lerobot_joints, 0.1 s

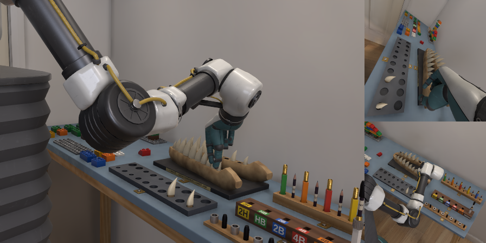R joints 10 32 96 61 -77 -47, 463 -318 904, 4 3 -100, 64 77 5, 8, tips 15 30 124, 15 63 125, 6 44 73, -10 41 66, -21 40 59. Torso joints 448. Base. Camera -358 -817 1195, 79 58 -20, 60 -80 4
{"j1.pos": 10.3, "j2.pos": 32.1, "j3.pos": 95.7, "j4.pos": 61.0, "j5.pos": -76.9, "j6.pos": -46.7, "grip.pos": 9, "thumb_x.pos": 15.2, "thumb_y.pos": 30.4, "thumb_z.pos": 124.0, "index_x.pos": 15.5, "index_y.pos": 63.2, "index_z.pos": 125.4, "middle_x.pos": 6.4, "middle_y.pos": 44.3, "middle_z.pos": 73.3, "ring_x.pos": -9.6, "ring_y.pos": 40.7, "ring_z.pos": 65.9, "little_x.pos": -21.2, "little_y.pos": 39.6, "little_z.pos": 59.2, "t1.pos": 447.8, "forward.pos": 0.0, "left.pos": 0.0, "turn_left.pos": 0.0}

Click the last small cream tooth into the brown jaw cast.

{"j1.pos": 6.7, "j2.pos": 36.5, "j3.pos": 95.3, "j4.pos": 73.3, "j5.pos": -83.5, "j6.pos": -64.5, "grip.pos": 8, "thumb_x.pos": 15.3, "thumb_y.pos": 30.2, "thumb_z.pos": 124.0, "index_x.pos": 15.2, "index_y.pos": 63.8, "index_z.pos": 125.3, "middle_x.pos": 6.4, "middle_y.pos": 43.5, "middle_z.pos": 74.1, "ring_x.pos": -9.6, "ring_y.pos": 40.9, "ring_z.pos": 65.5, "little_x.pos": -21.3, "little_y.pos": 38.6, "little_z.pos": 59.9, "t1.pos": 447.8, "forward.pos": 0.0, "left.pos": 0.2, "turn_left.pos": 0.0}
